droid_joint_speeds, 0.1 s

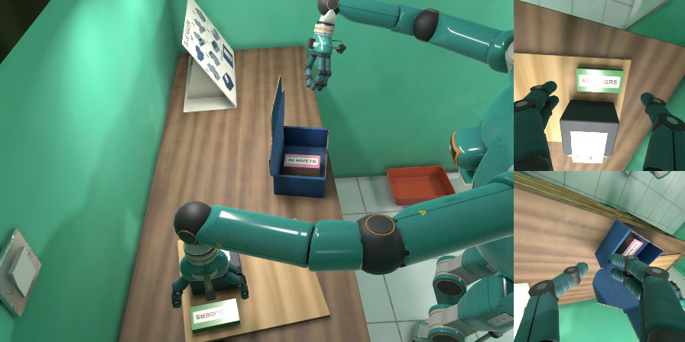R joints 82 59 -42 66 100 -91 -109, 603 -245 170, 5 46 -89, -70 65 30, 32, tips 0 -25 145, 12 24 146, -12 23 147. L joints 90 66 -71 42 94 -87 -151, 598 499 108, 2 0 -100, 83 55 1, 122, tips 0 70 145, 12 -69 147, -12 -68 146. Torso joints 452. Base. Camera 284 902 907, 31 -67 -68, -93 -37 -6

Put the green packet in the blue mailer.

[0.00, 0.00, 0.00, 0.01, 0.00, 0.00, 0.01, 0.75, 0.000, 0.000, 0.000, 0.000, 0.000, 0.000, 0.000, 0.000, 0.000, -0.25, -0.19, 0.05, -0.22, -0.03, 0.24, -0.14, 0.04, 0.000, 0.000, 0.000, 0.000, 0.000, 0.000, 0.000, 0.000, 0.000, 0.000, 0.000, 0.000, 0.00]
